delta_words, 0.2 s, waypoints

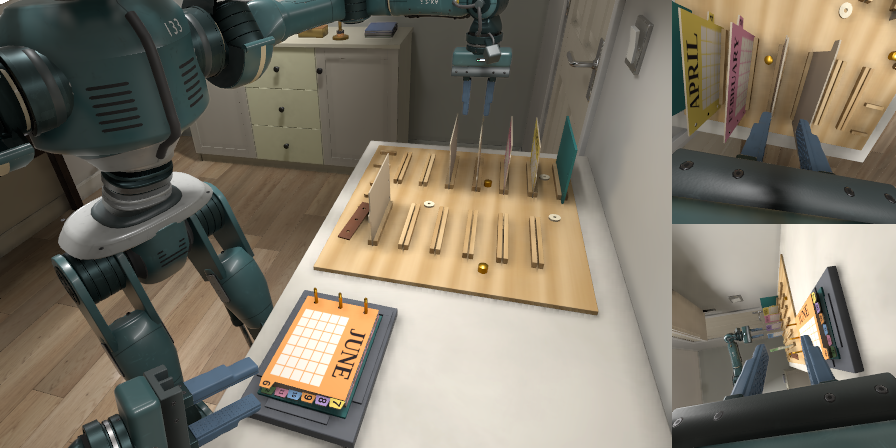R -121 418 310, 76 18 62, -7 98 -20, 40. L 277 361 943, 0 100 -1, -96 1 30, 32. Base. Camera 521, -3 56 83, 100 6 0

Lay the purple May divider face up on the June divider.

R right 0 tipaway 0 L right 1 down 2 near 1 B500500500
